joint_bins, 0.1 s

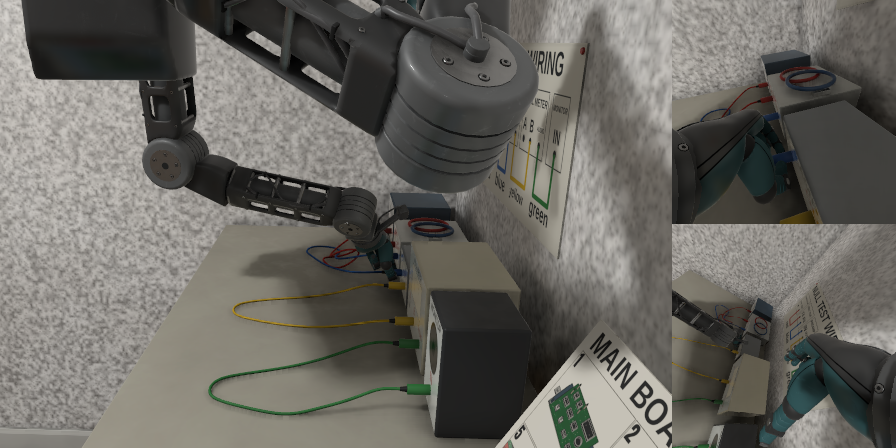R joints 50 40 -37 138 64 -97 18, 388 -96 463, 8 -10 -99, 60 80 -3, 96, tips 15 -12 123, 21 106 124, 4 106 125, -13 107 122. L joints -3 10 -25 88 -36 -71 121, 479 234 24, 41 -10 -91, -23 -97 0, 1, tips 14 -35 105, 18 -58 108, 7 -45 63, -10 -43 56. Torso joints 688. Base. Camera 59 -849 495, 25 92 -30, 97 -25 2

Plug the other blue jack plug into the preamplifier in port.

128 128 128 128 128 128 128 255 128 128 128 128 128 128 128 128 128 128 128 128 127 130 127 130 129 128 129 0 128 129 129 127 126 129 128 128 128 128 128 128 128 128 128 128
